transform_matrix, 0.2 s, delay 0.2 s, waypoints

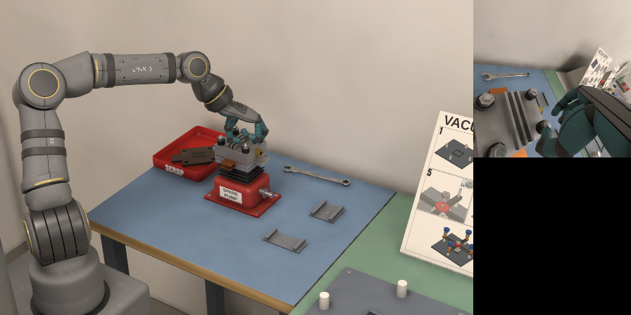R 522 -94 988, 0 0 -100, 50 -87 0, 12, tips 14 22 91, 14 57 92, 6 36 62. Camera -676 -940 1847, 69 50 -52, 57 -82 -4
matrix: 0.868 0.496 0.004 0.522 0.496 -0.868 0.003 -0.094 0.005 0.000 -1.000 0.988; gripper: 0.012; thumb: 0.014 0.022 0.091; index: 0.014 0.057 0.092; middle: 0.006 0.036 0.062

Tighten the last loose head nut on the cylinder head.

matrix: 0.588 0.809 0.001 0.536 0.809 -0.588 0.002 -0.077 0.002 0.000 -1.000 1.003; thumb: 0.013 0.022 0.091; index: 0.015 0.058 0.092
